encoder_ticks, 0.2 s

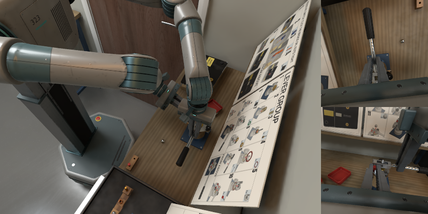R joints 89 -11 -142 99 -151 96 -31, 665 14 130, 92 -19 -35, -20 -98 0, 10. L joints 89 1 -112 69 94 -62 -34, 681 -82 127, 9 -9 -99, -97 20 -10, 13. Torso joints 846. Base. Camera 661 -497 903, -16 54 -83, 96 29 0
3058,1928,438,3174,327,3139,1700,10,3065,2061,771,2837,3121,1339,1665,13,846,0,0,2048

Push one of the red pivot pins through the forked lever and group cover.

3059,1930,436,3166,325,3129,1696,0,3065,2064,772,2839,3122,1341,1666,0,846,0,0,2048
